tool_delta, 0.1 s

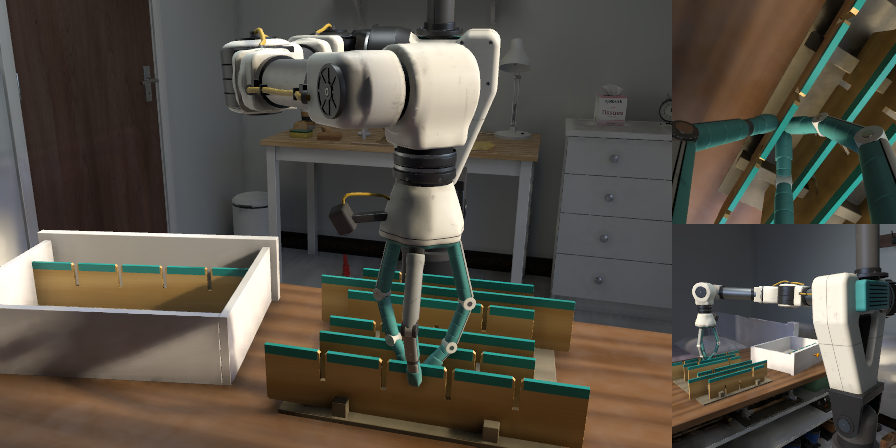R 85 341 596, 0 100 -1, 28 0 96, 5, tips 0 -13 200, 5 3 200, -7 4 200. Camera 409, 0 29 96, 100 0 0

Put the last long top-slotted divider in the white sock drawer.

R500500500500500500495t500516494i483490491m518490492
